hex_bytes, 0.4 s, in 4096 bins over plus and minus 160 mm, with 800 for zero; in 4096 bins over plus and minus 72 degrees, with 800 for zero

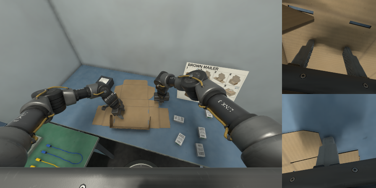R 161 739 482, 7 100 0, 100 -7 -5, 0. L -141 735 387, 26 97 -1, 5 0 100, 60. Base. Head 0 52. Camera 752, 0 79 62, 100 0 0

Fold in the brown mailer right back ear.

80278D7F7800800800FF0800800800800800800741800800800800800
